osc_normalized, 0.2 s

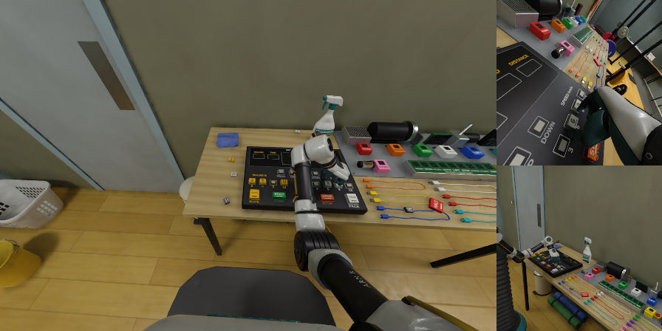R 515 -315 81, 1 -1 -100, 0 -100 1, 23, tips 15 21 124, 15 73 126, 7 44 67, -10 40 60, -21 40 53. Base. Camera 77 1 649, 66 4 -75, 5 -100 0

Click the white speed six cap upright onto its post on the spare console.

[-0.006, -0.072, 0.031, -0.047, 0.011, 0.001, 0.51, 0.000, 0.007, 0.000, 0.000, 0.000, 0.000, -0.006, 0.002, 0.020, 0.000, 0.000, 0.000, -0.002, 0.002, 0.013, 0.000, 0.000, 0.000]
